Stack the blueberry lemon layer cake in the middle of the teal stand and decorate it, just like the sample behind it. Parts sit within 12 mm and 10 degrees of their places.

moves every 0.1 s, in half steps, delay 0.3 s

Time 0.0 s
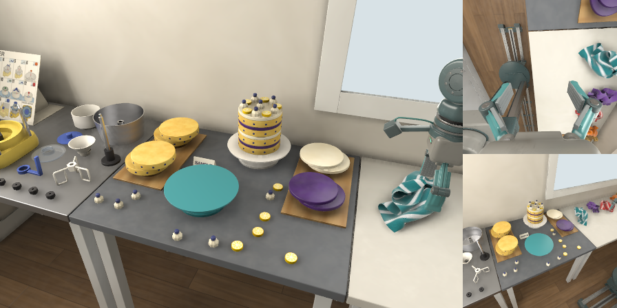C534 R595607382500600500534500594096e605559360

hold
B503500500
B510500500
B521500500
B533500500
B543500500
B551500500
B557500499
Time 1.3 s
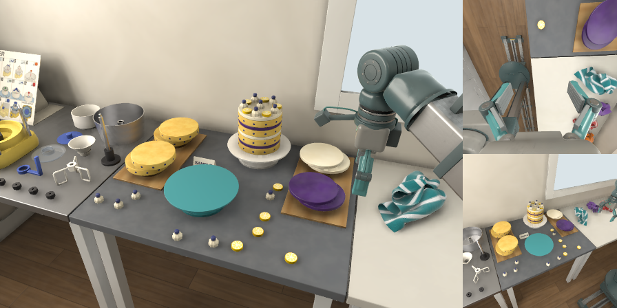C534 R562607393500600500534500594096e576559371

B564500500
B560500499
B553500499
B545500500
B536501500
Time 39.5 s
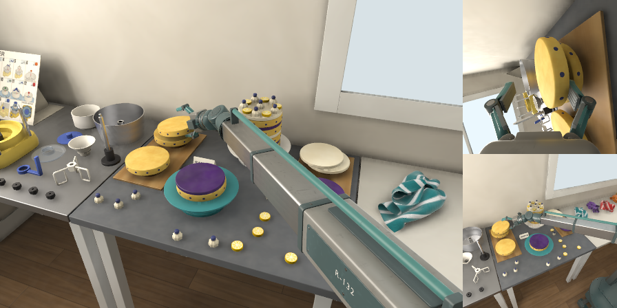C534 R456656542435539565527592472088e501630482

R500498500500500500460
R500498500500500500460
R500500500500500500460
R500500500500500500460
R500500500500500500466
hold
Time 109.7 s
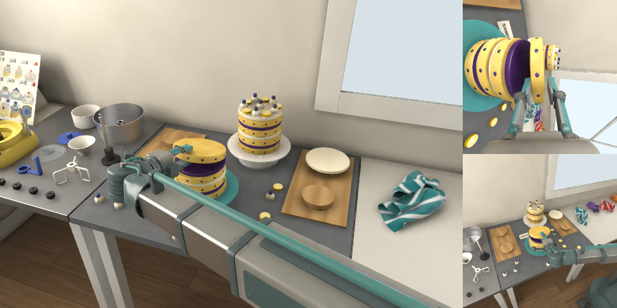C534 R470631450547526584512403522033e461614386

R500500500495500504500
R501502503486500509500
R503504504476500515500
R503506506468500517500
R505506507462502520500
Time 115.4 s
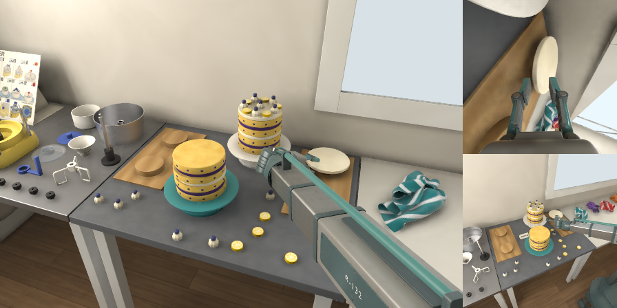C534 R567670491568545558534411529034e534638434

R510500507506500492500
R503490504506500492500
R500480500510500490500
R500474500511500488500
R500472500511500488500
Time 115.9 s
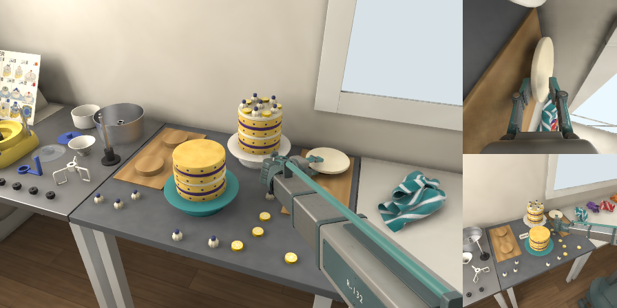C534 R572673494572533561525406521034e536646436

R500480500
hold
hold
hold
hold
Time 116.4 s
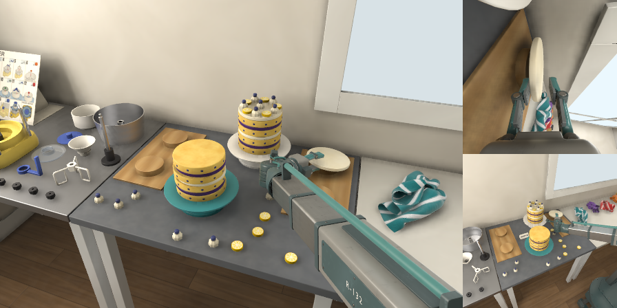C534 R572668494574523563518403515034e535647435

R500500500500500500476
hold
hold
hold
hold
hold
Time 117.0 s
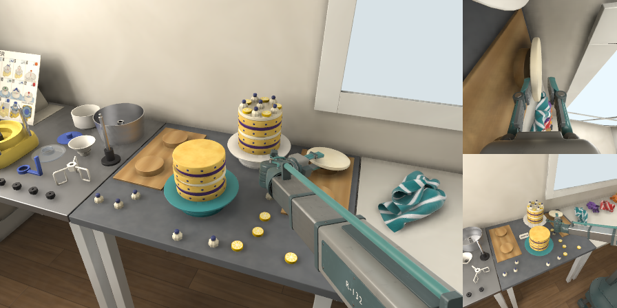C534 R572668494574523563518403514024e535647435

R500490500
R500472500
R491448495
R478428486
R455416474
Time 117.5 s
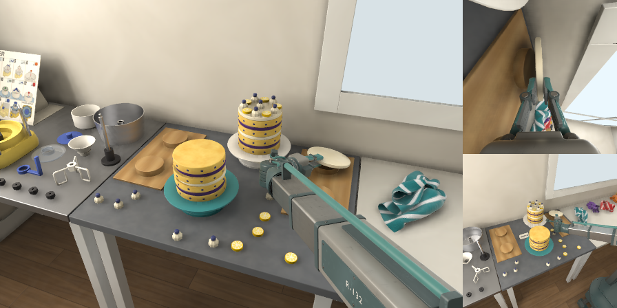C534 R572667494574523563518403515011e535647435

R433414460
R414416452
R403424448
R396432449
R391438449500500500500
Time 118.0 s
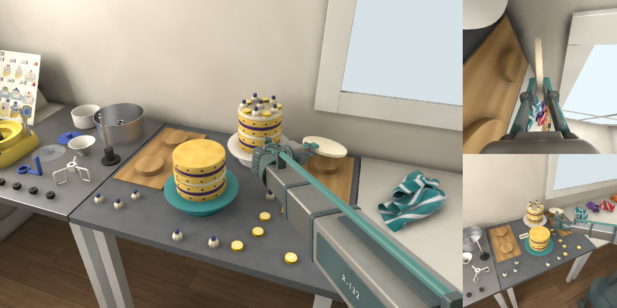C534 R564652490574523563518403515011e530635432

R389442450
R387446449
R384450450
R383452451
R380456452
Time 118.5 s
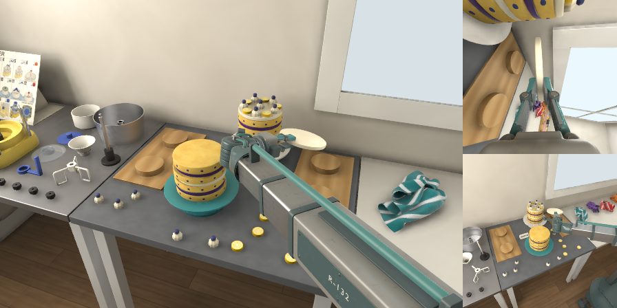C534 R542638479574524562519403515011e512622422

R380458454
R379460456
R379462456500500500500
R378466457
R375468458
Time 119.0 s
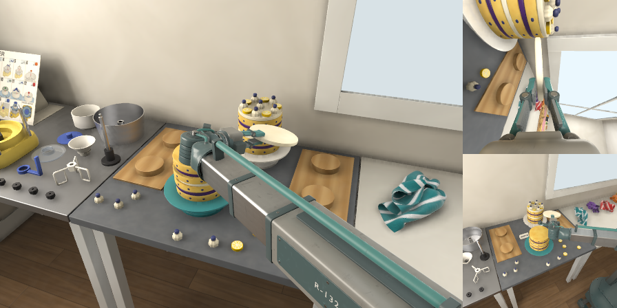C534 R517629469574524562519403515011e490614414

R374470460
R373474462
R375478463500500500500
R378484465
R394490469
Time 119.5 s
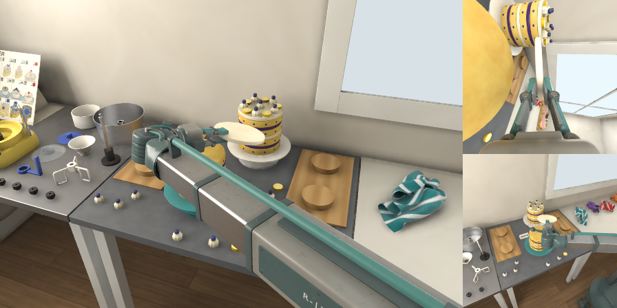C534 R491622461574525562519403516011e468607407

R417498476500498500500
R447500485
hold
R490500497500500500500
hold
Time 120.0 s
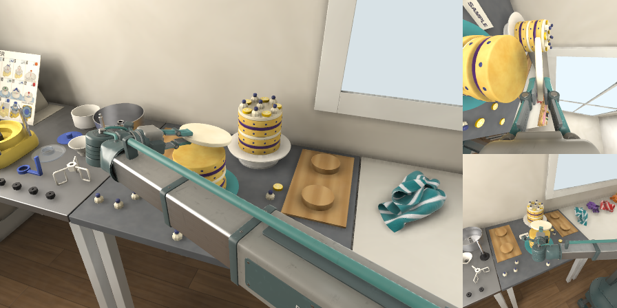C534 R468620454574525563519403516011e446605402

hold
R496512498
R494524494
R492532494
R494532494
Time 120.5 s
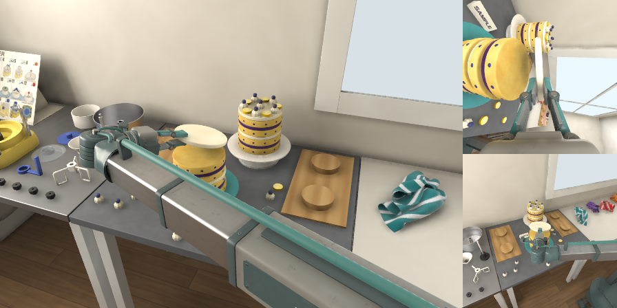C534 R466620454574526562520403517011e443604402

R496526495
R497520496
hold
R500504500
hold
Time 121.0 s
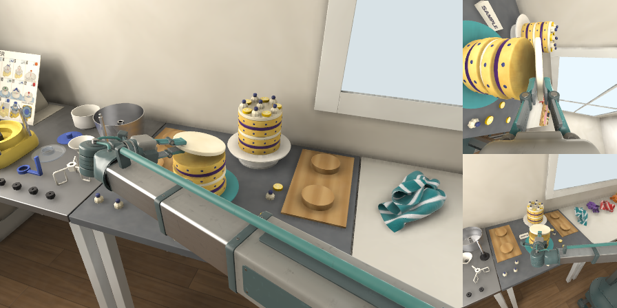C534 R465626453574526563520403516011e442609401

hold
R502500501499500502524
hold
hold
R500500500
hold
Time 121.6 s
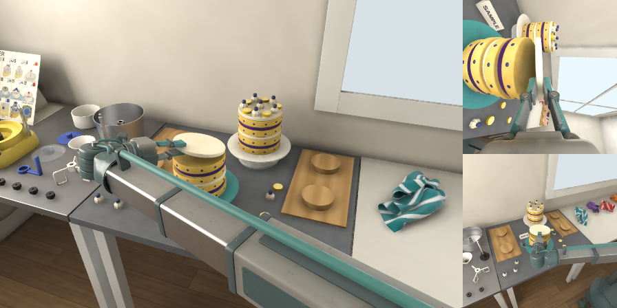C534 R465627453574525563519403516011e442611401

hold
R500500500495500504500
R502502501489500512500
R504504502479500523500
R505506503472500531500
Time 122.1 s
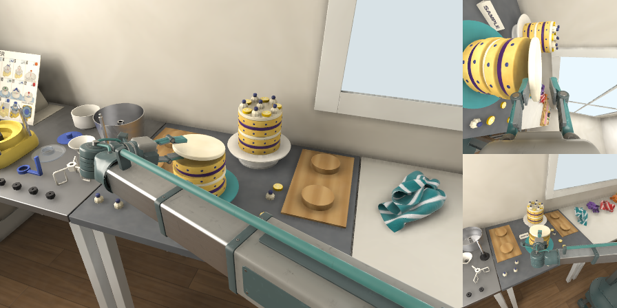C534 R465627453574526563520403517036e442610401

R504506505470500536500
R504506505469500538500
R503504504470500534500
R500504500475500530500
R494504494482500522500
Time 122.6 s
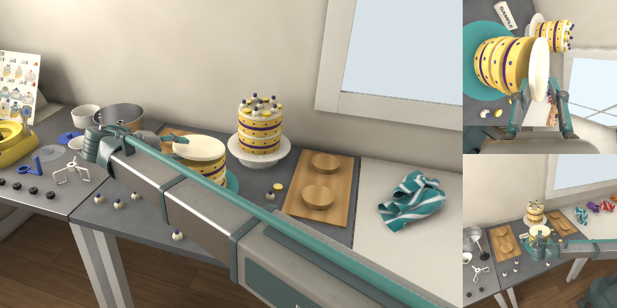C534 R466628453568546557535411530036e445602403

R486504488
R482506483
R480508482
R480502482
R478490482
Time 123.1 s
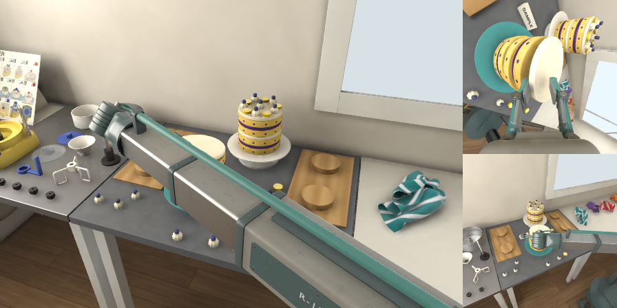C534 R465629453557567548551425543036e451592408

R474478477
R472470476
R477474479
R486484488
R494494494
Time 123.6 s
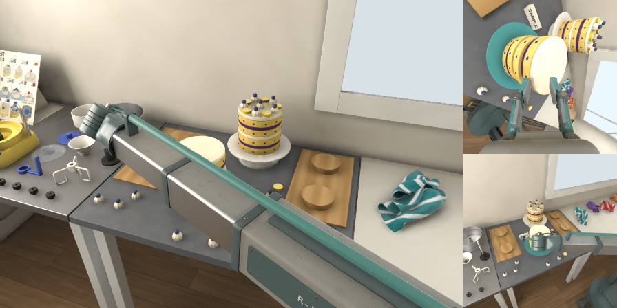C534 R461628449557567548551426543036e447591405

hold
hold
R507512483494500506505
R515526467489498512500
R530546444480498521500
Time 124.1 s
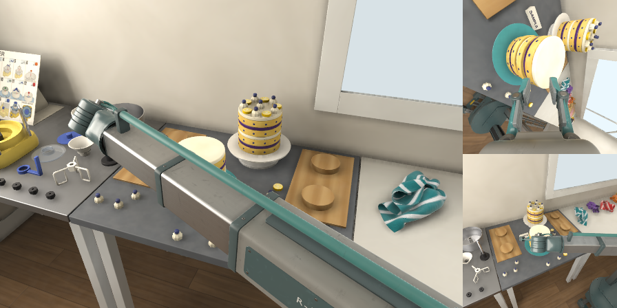C534 R458625446557567548551426543035e444588402

R543564428474498527500
R552580424470498531500
R560590426468498535500
R566598436467498537500
R570600445467498537500
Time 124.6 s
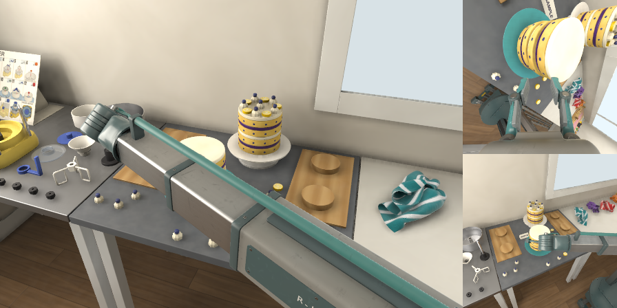C534 R463633437547578540559438552041e452589398

R570600454467498537500
R569598460467496537500
R564592464468496535500
R560584468470498536500
R548566474472498531500
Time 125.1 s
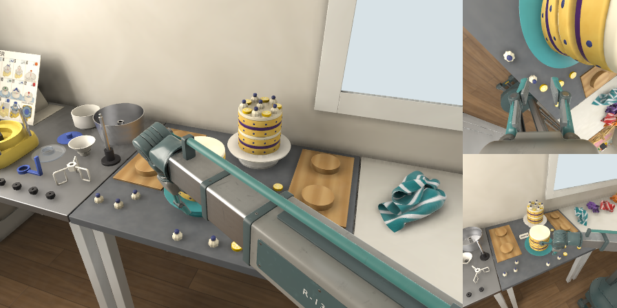C534 R476653424524595521570468564041e476598394

R535550480477498526500
R522530489
R509514496494500508500
hold
hold
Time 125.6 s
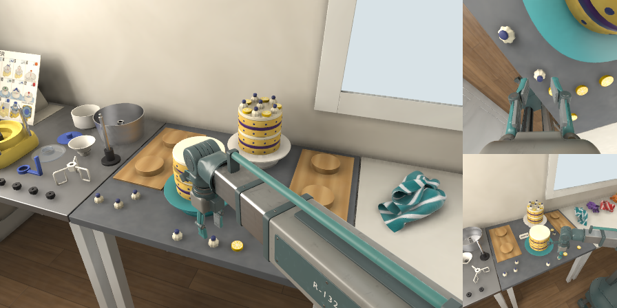C534 R487669419502600501573498569041e498609397

hold
R501522498
R502542496
R504554497
R503548499
R500532500
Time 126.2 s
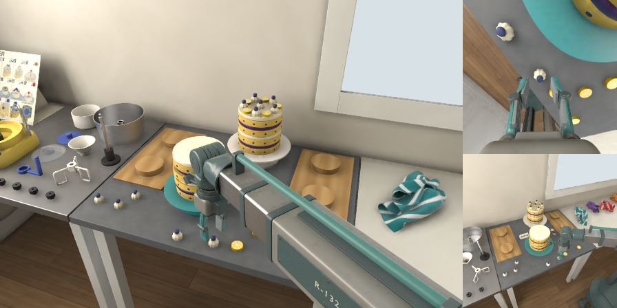C534 R488671418500600500573500569040e501611397

R500516500
hold
hold
hold
R500500500500500500485
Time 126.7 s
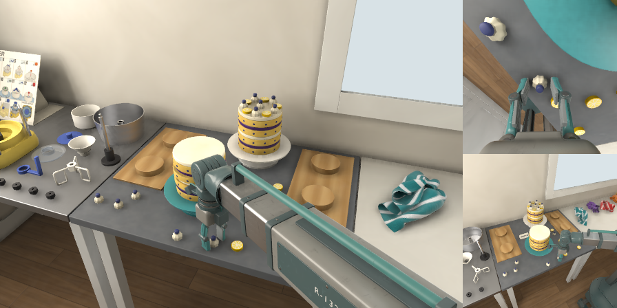C534 R488679418500600500573500569041e501618397

hold
hold
hold
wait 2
R500486500
R500462500
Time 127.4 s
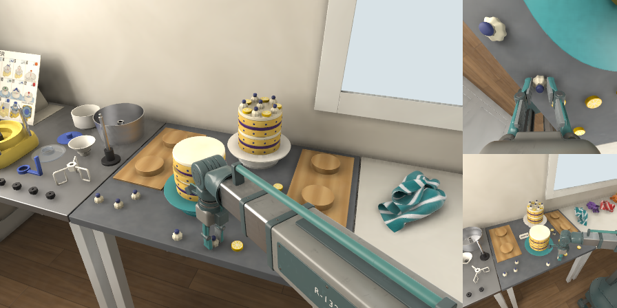C534 R488679418500600500573500569026e501618397

R502430505
R501396514
R500376525
R500364534
R497364544
R493366555
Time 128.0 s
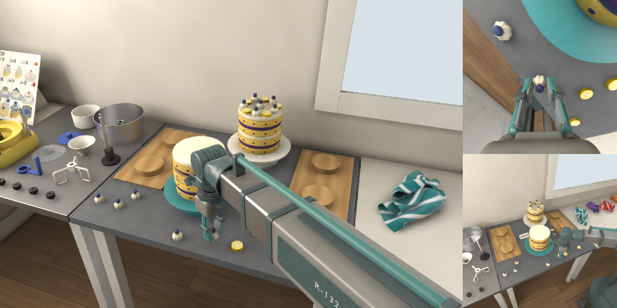C534 R488669419500600500573500569026e501610398

R489372567
R484380580
R478394592
R472410608
R465436622
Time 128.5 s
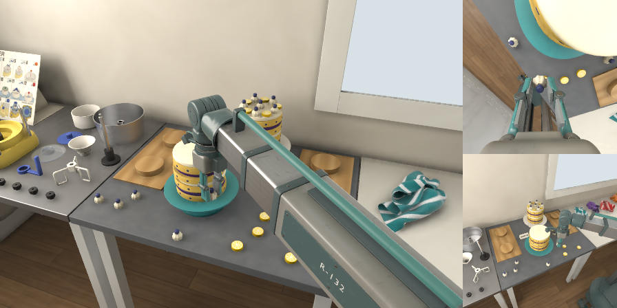C534 R487642428500600500573500569026e500587407

R460466630
R460496617
R467520591
R478532558
R489534528
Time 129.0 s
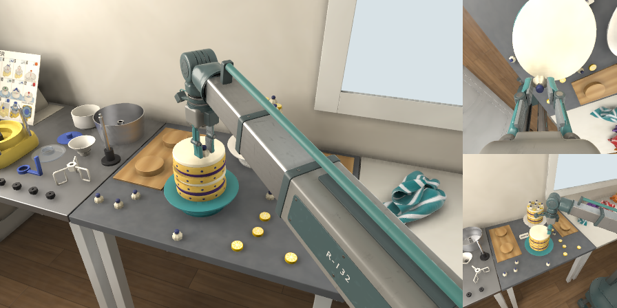C534 R482624450500600500573500569026e493572429

R496528512
hold
hold
hold
hold
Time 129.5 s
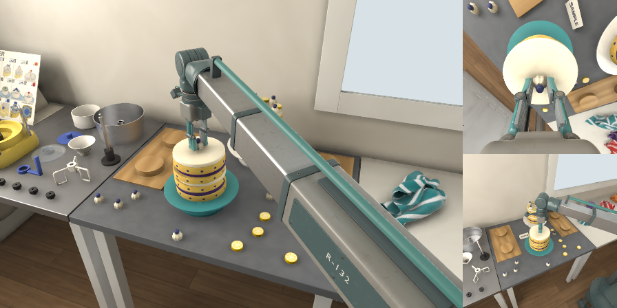C534 R477630463500600500573500569026e489576441

R500500500500500500515
hold
hold
hold
hold
hold
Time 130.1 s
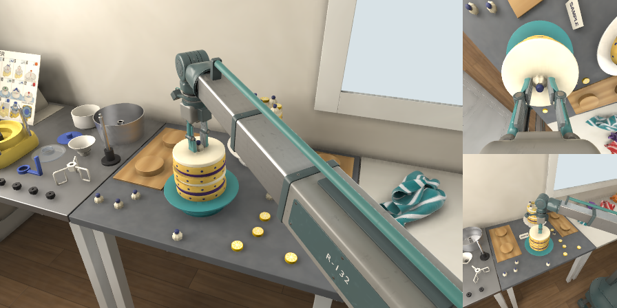C534 R477630463500600500573500569033e489577441

R500490500
R500470500
R500454496500504500500
R498446487500508500500
R490452463500518500500
R480464431498528499500
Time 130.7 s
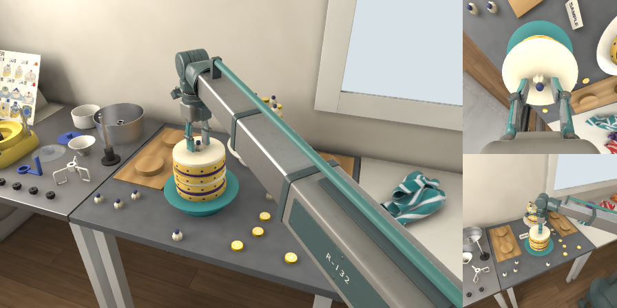C534 R477629463500600500573500569041e489575441

R471486401497536501500
R465514386497540501500
R464548388499542502500
R461574398500540500500
R466596411500536500500
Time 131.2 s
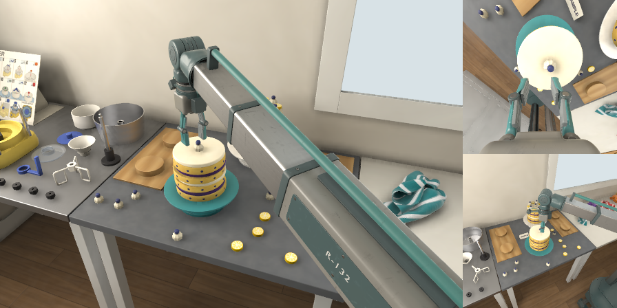C534 R474620454500600499581500558041e487568433

R467608426498532499500
R472620442500530500500
R474626455500526500500
R480630465500524500500
R485630474500522500500
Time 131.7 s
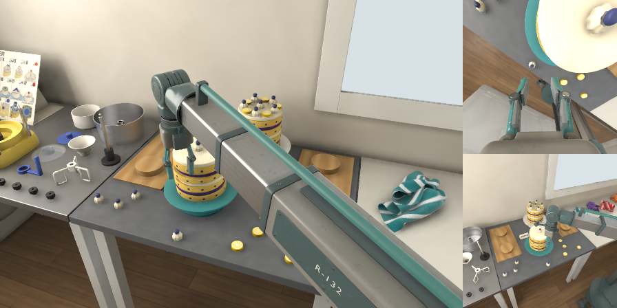C534 R467635433500600499594501533041e481581413

R490618481503518499500
R493596487503514499500
R498566492
R500534496500506500500
R501514498
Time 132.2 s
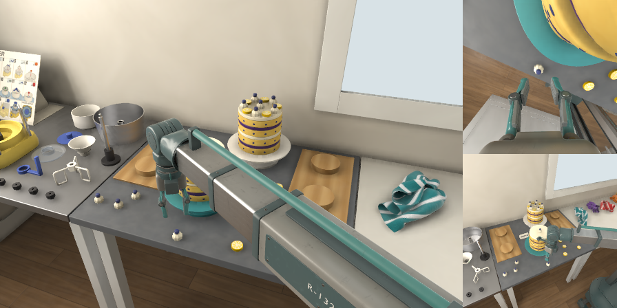C534 R463661426500600499599500516041e478604406

hold
hold
R500520500500498500500
R501538498
R501550498
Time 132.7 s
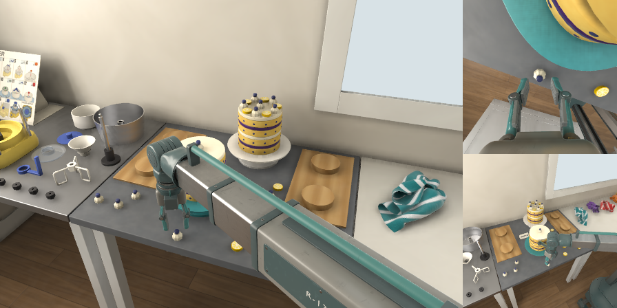C534 R462670424500600500599500512041e478611405

R501546498
R501528498499500502500
hold
hold
R500502500
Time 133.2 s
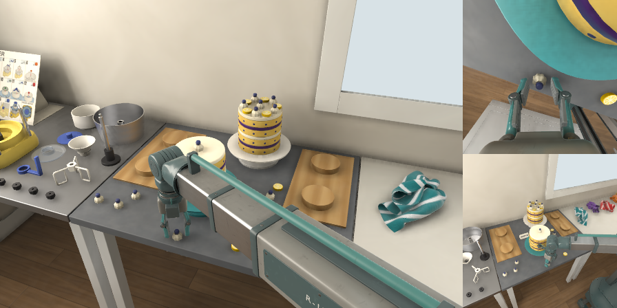C534 R463677424501600500599499513041e478617405

hold
hold
hold
R500500500500500500484
hold
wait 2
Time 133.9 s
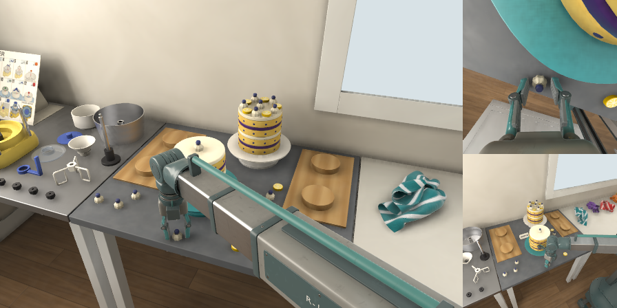C534 R463678424500600500599500513041e478618405

R500496500
R500476500
R499452502
R496418507
R492392514
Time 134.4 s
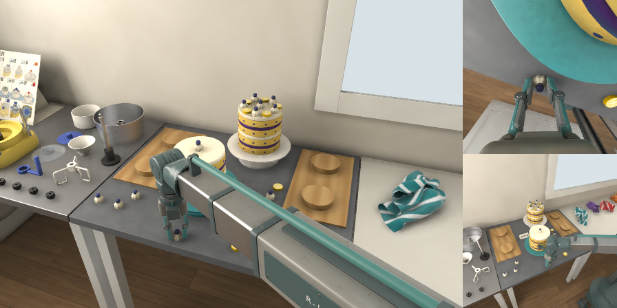C534 R463678424500600500599500513025e478618405

R491374525500502500500
R489370533501504498500
R488370544501506498500
R489374551501508498500
R492378562500508500500
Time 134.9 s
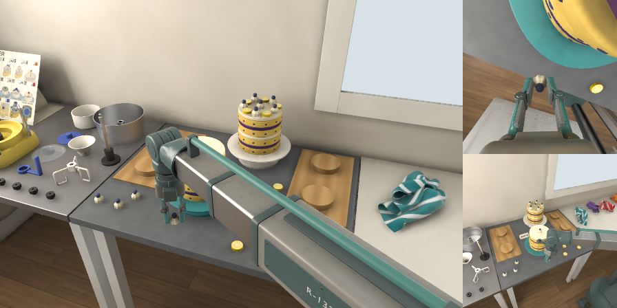C534 R462662426500600500599500513025e477604407

R495384570500508500500
R499392583500508500500
R502402594500510500500
R509422607500512500500
R515444612500512500500
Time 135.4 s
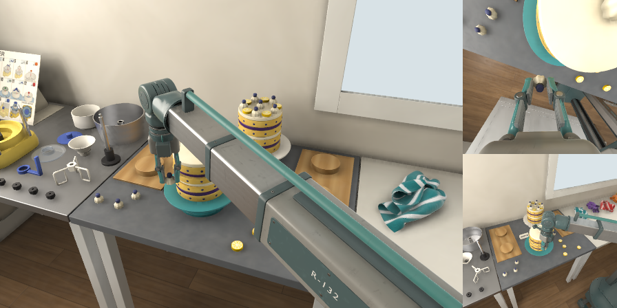C534 R460636437500600500600500508025e475581417

R518478598500512500500
R515506574
R510536541500506500500
R504550518
R502550505
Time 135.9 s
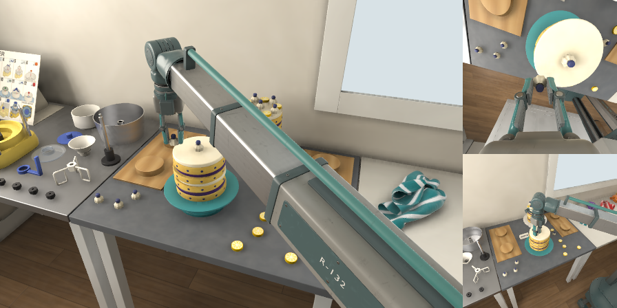C534 R462620458500600500600500500025e475568437

R502538501
R502522501
R500510500
hold
hold
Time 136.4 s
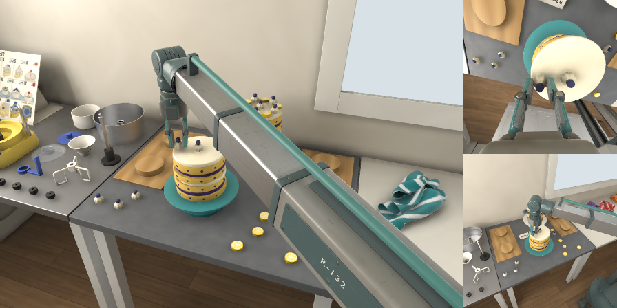C534 R463629463500600500600500497025e476575442

hold
R500500500500500500516
hold
hold
hold
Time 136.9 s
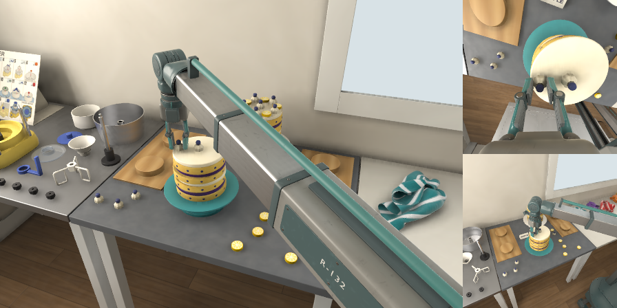C534 R463630463500600500600500497025e476576442

R500496500
R500480500
R500462500
R496450500500504500500
R484450500500508500500
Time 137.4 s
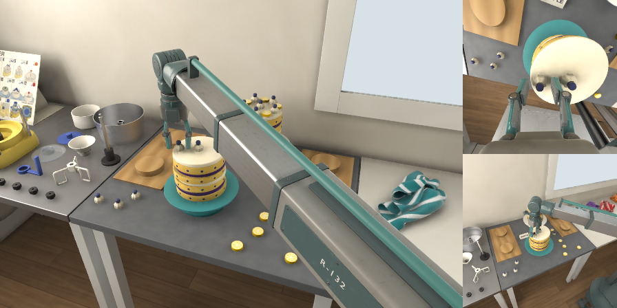C534 R463630463500600500600500497041e476576442

R460462503498516499500
R435480506498522499500
R415514511497528501500
R407546514497530501500
R412580516500532500500
